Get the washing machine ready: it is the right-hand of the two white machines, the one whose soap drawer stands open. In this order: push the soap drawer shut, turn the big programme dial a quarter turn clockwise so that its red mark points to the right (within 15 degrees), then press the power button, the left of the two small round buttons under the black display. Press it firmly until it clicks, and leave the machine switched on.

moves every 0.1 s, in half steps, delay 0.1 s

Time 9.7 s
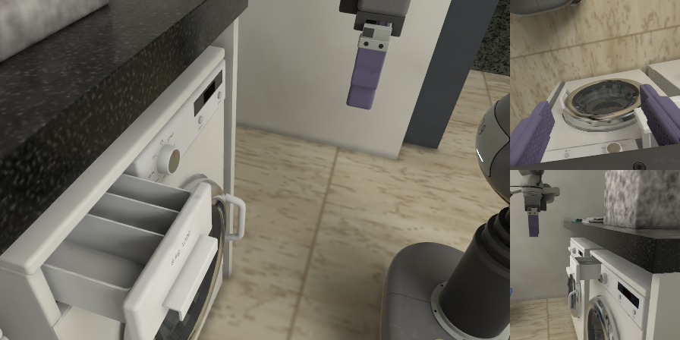C540 R538560368500600500470500405094e603453391

hold
R493506494492500506500
R484514483481500515500
R473524473472498525500
R465530464465498533500
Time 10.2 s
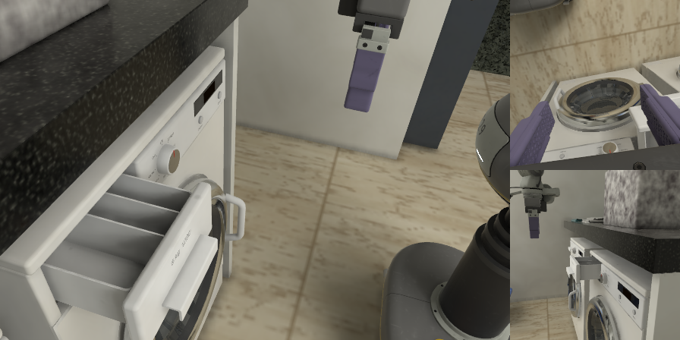C540 R536562366494600492471491405094e603453392

R458536460466496538500
R454540457467494540500
R449546453472494544500
R446550450476494545460
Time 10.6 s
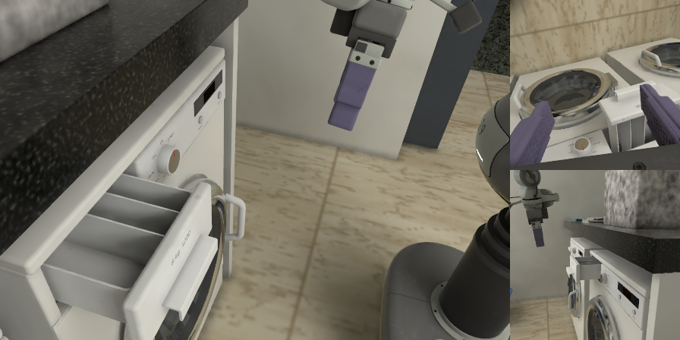C540 R530568360477595477476471407094e601454395

R441558447481492549460
R438564442489492549460
R436572441500496550460
R437576437510500549466
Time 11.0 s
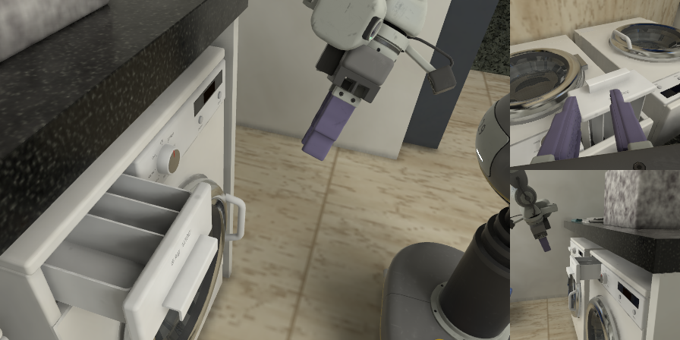C540 R519578351454582467491459409014e588463400

R438578442522506546500
R441574447529510542500
R443570454535516538500
R446564459536520534500
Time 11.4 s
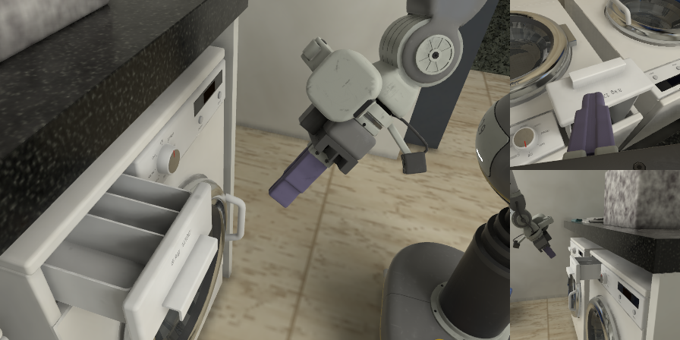C540 R511589343437574477495467406000e581471386

R448558464536524532500
R450554466537526530500e521600341
R448548470537528530500
R447544476536530527500
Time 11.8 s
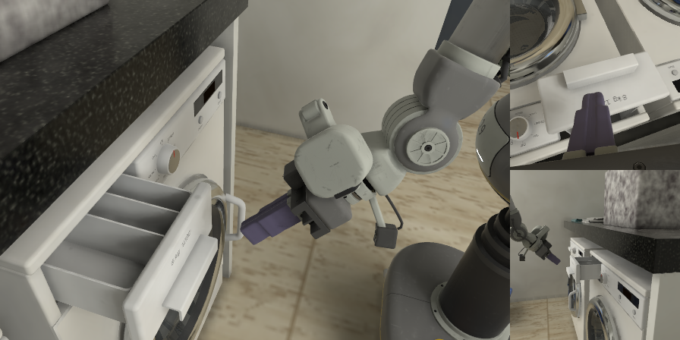C540 R501600337423564502486486402000e582488354

R449536481532530526500
R453528488527526523500
R465518492518520516500
R478508496512512510500
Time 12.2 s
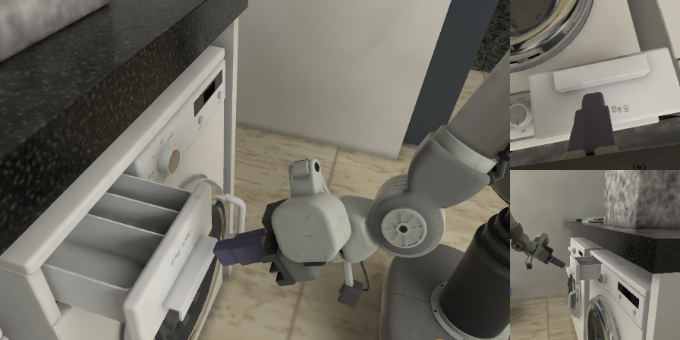C540 R494605335418553521474498404000e584501343

R490502497
hold
R500500500
hold
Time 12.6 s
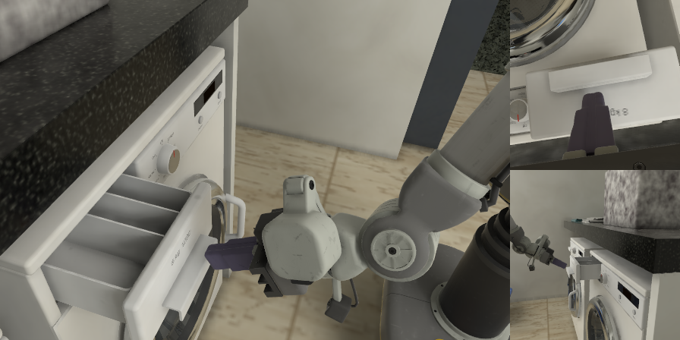C540 R492606335417550526470500405000e584507340

hold
R488500505
R469502512
R444504519
R424504523
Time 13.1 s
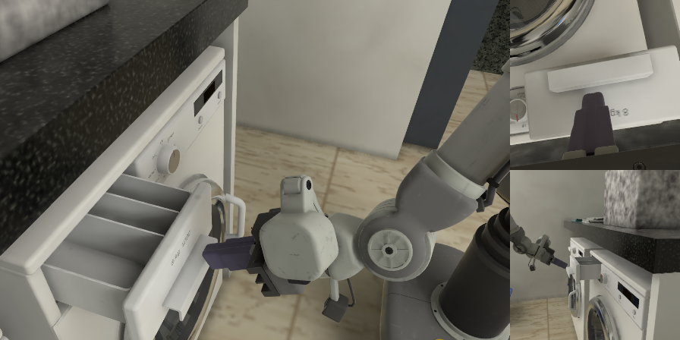C540 R489606336417550526470500405000e582508342

R410500527
R405498530
R403498531
R407498531
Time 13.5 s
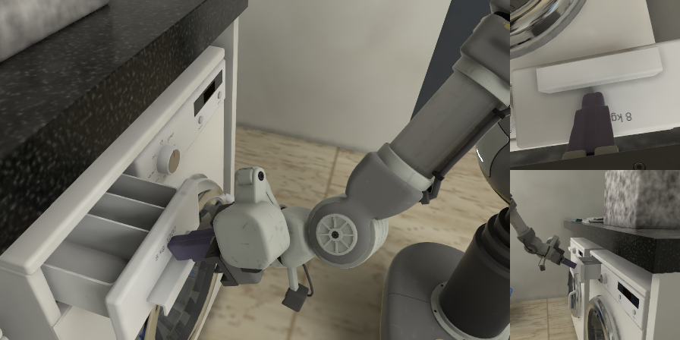C540 R476606340418550526470500405000e575515348

R417498527
R428498524
R442498520
R456498514
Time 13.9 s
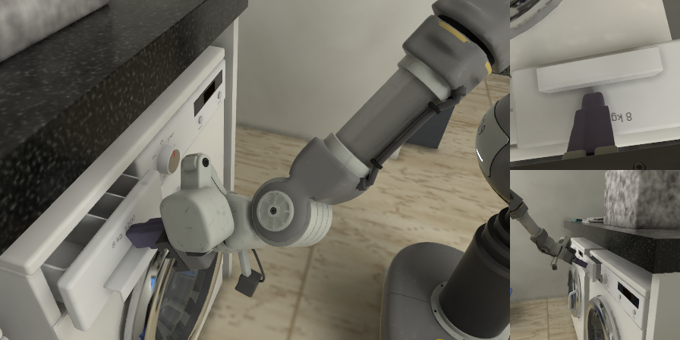C540 R463606344418550526470500405000e569522354

R467498511
R477498508
R482498505
R486500504
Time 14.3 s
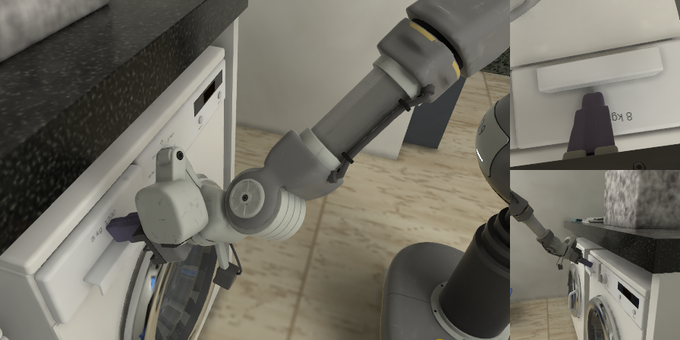C540 R458606345417550526470500405000e567525356

R489500503
R491500503
R493498502
R495498503
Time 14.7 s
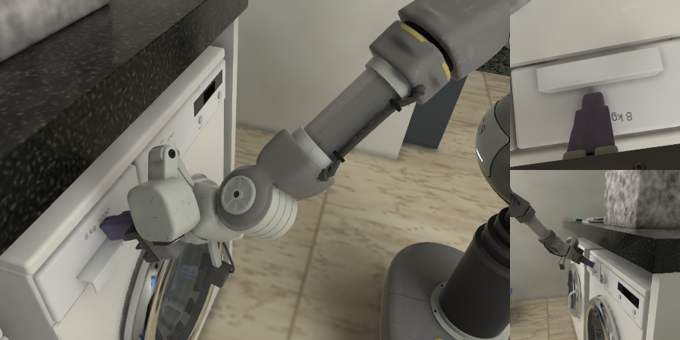C540 R456606346417550526470500405000e567526357

hold
hold
R499498502
R520500504501500504500
R543500511503500509540e529470459
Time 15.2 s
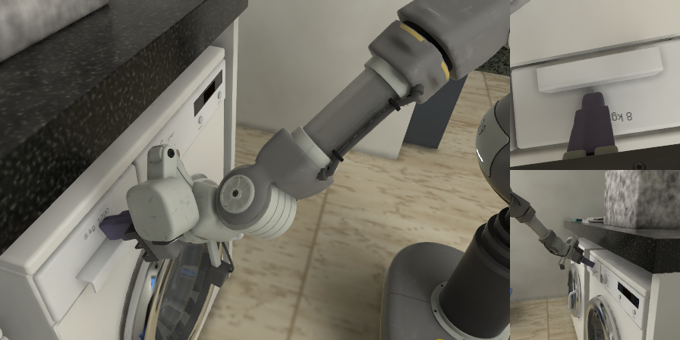C540 R456606346417550526470500405000e567526357

R574502533506500521540e546462437
R590502556510500530540
R591504586511500539540
R583504604513500541540
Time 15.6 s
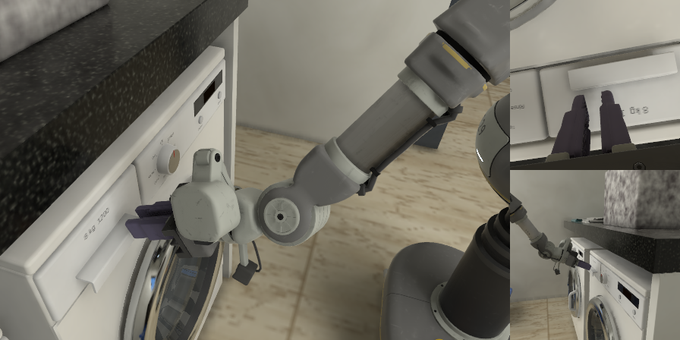C540 R468607353411537528470500405038e574520347

R567506618514500544539
R549508628514500544500
R522508630514500544500
R497508622513500541500
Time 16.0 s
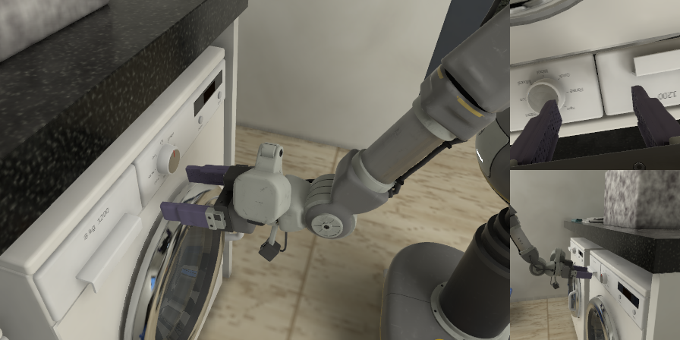C540 R477608372405514529470500404077e574527346

R471506602510500530500
R459506575
R456504549
R464502531
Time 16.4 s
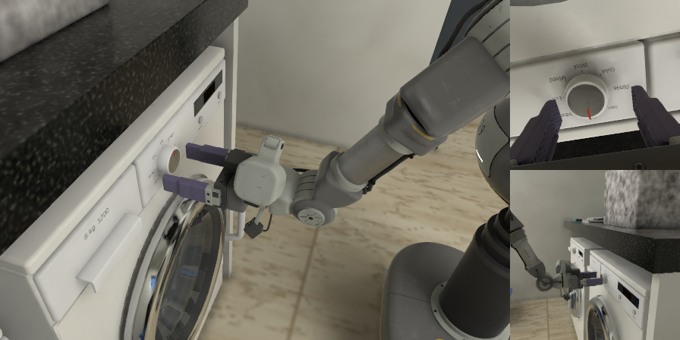C540 R472609386404500529471500404077e570537352

R476500516
R488500507
hold
hold
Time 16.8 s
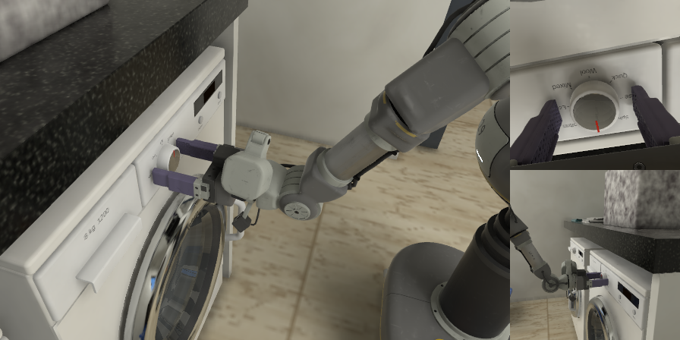C540 R468609388404500530470500404077e568539354

hold
R502498501500500500462
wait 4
R500500500
hold
hold
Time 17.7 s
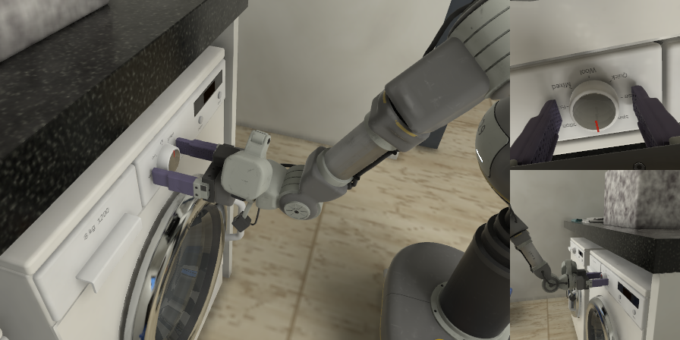C540 R469609388404500530470500404077e568538354

hold
hold
R501498498496500501500
R501500498475500507500
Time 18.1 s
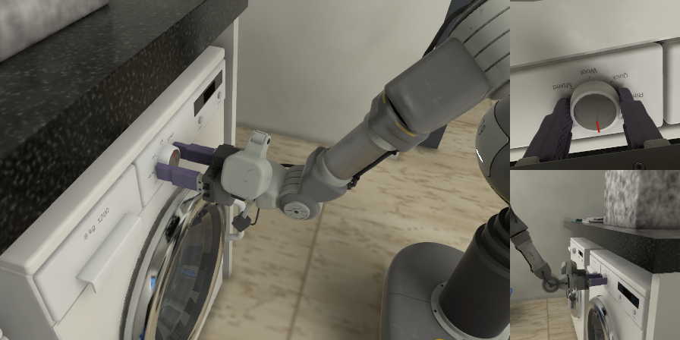C540 R469609388405500530470500405051e568539354

R501500498447500516500
R501500498412500528500e483486528
R500500500385500536500
R500500500369500540500
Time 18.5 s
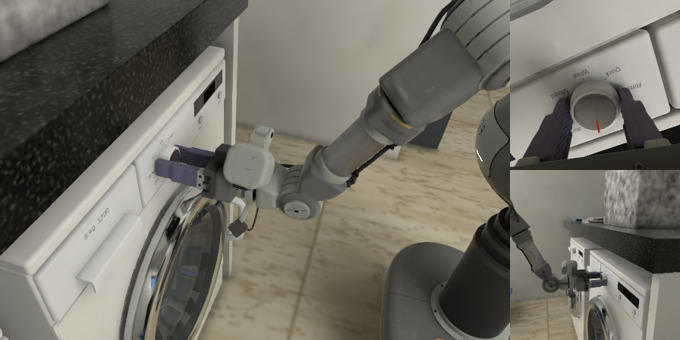C540 R469609388405500530473461412051e566536358

R500500500362500542500
R500500500365500541500
R500500500373500539500e479486550
R501500498397500532500
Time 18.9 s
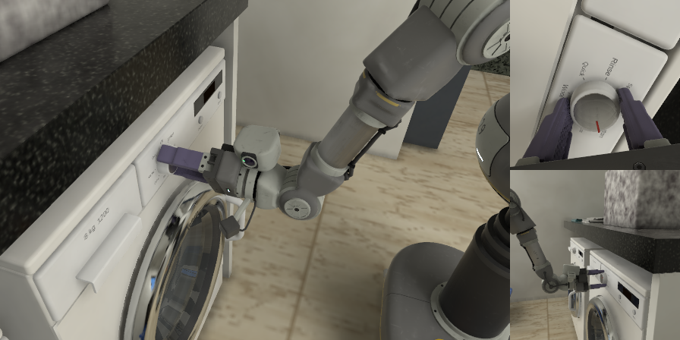C540 R469609388404500529489408463051e562533367

R501500498420500524520
R501500498449500516500
R501500498470500508500
hold
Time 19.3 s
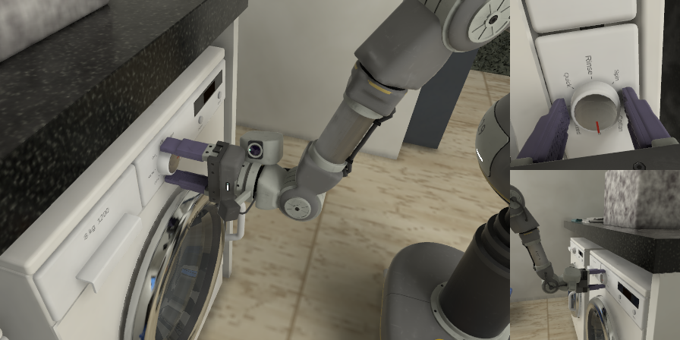C540 R469609388404500529500400497069e560533370

R499498502
R499498502498500499500
hold
hold
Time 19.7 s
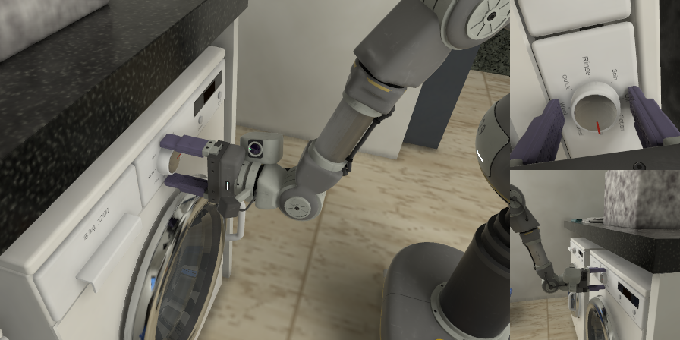C540 R468609388404500530500400501071e560532371

hold
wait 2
R523500507
R546502520500500500460
R567506549500500500460
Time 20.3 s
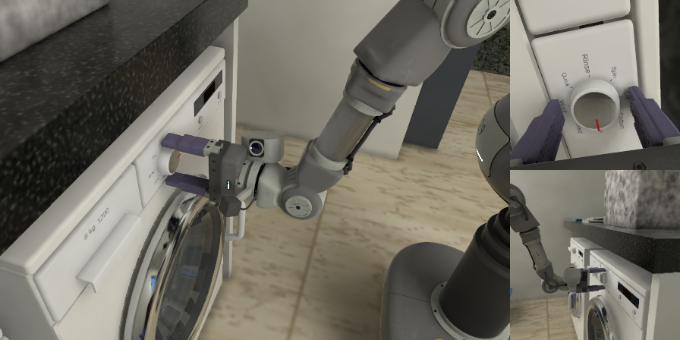C540 R471609389404500529500400501071e560531371

R574510581499500502460
R569514611500500500460
R560514627500500500460e485504550
R541514635500502500469e483512556
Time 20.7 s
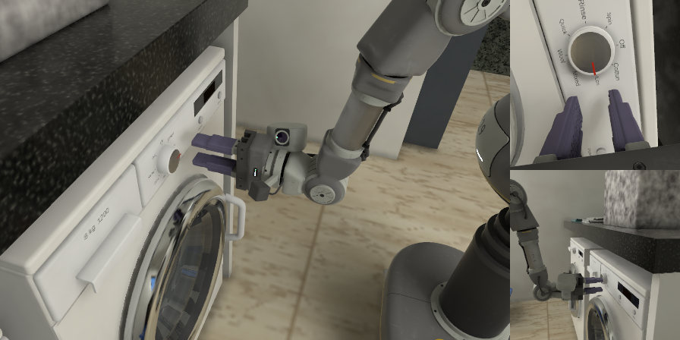C540 R481611400404500529500400501031e559529374

R521514632
R498510610
R484508583
R483504549500500500500
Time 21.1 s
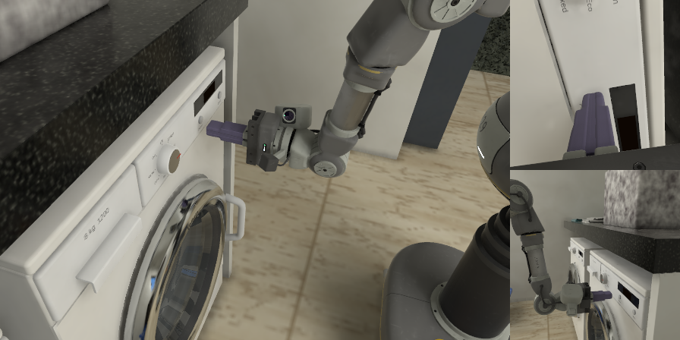C540 R483613421405500530500400501000e556532385

hold
hold
hold
hold
R496500501
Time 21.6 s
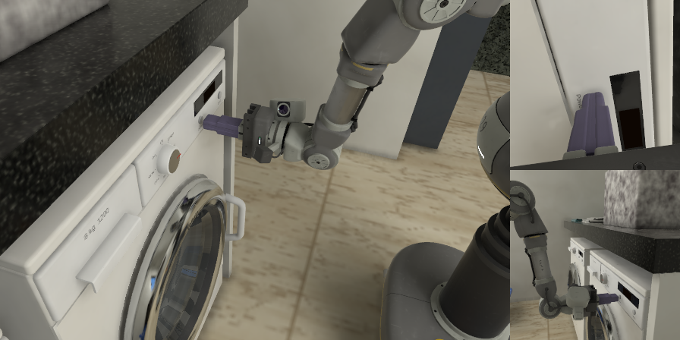C540 R482613424404500530500400501000e556533387

R489500503
R486500504
R488498505
R491498503
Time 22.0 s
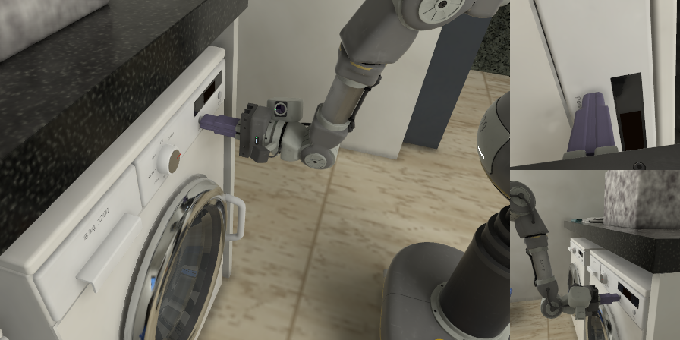C540 R480613425405500530500400501000e556533388

R493498504
R491498503
R491498503
hold
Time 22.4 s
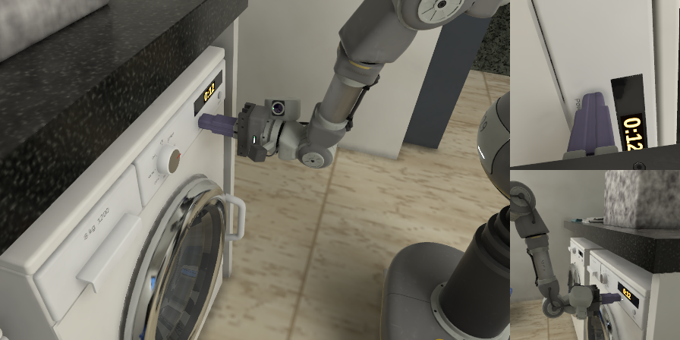C540 R479613425405500530500400501000e556533388

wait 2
R521498494
R553496483500500500540
R592492471500500500540
R613488463500500500540
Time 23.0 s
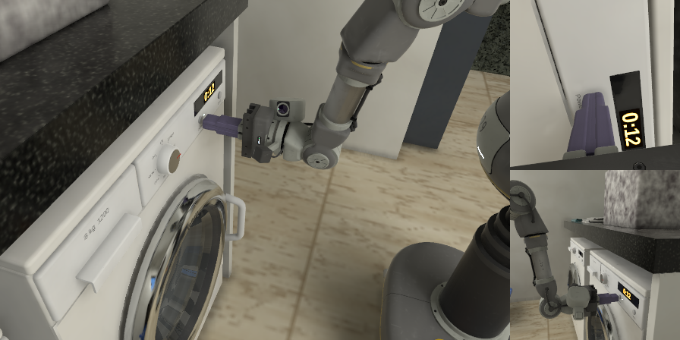C540 R486613423405501530500400501000e556531387

R608486466500500500540e507480462
R590486471499500502540
R558488482501500502540
R530494490501500502540
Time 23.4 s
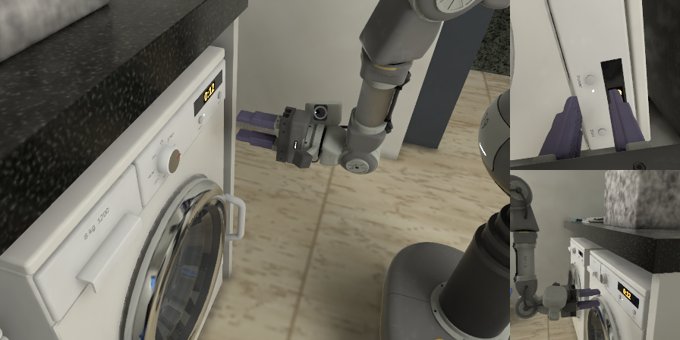C540 R500611419404501530500400501042e557528383

R513498498502500501540
R504498499500500500523
hold
hold
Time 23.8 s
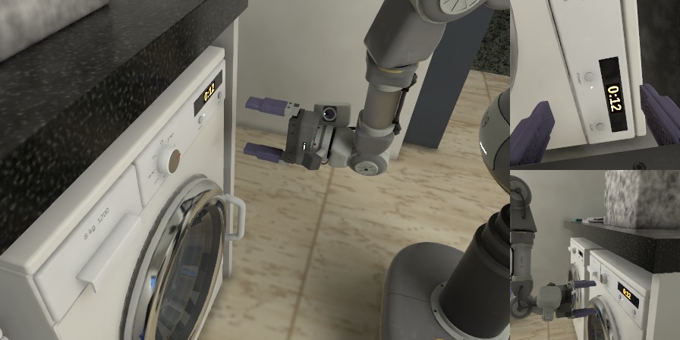C540 R502611418404500530500400501094e557528381

hold
hold
hold
hold
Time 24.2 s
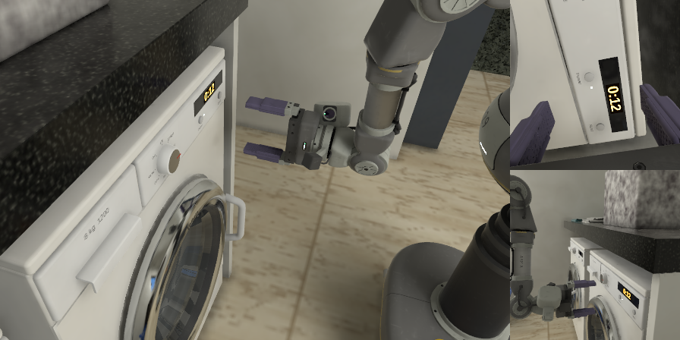C540 R502610418405500530500400501094e557528381

hold
hold
hold
hold
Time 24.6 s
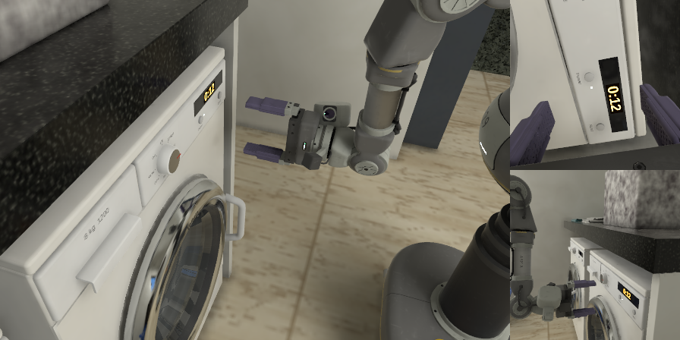C540 R502610418405500530500400501094e557528381

done
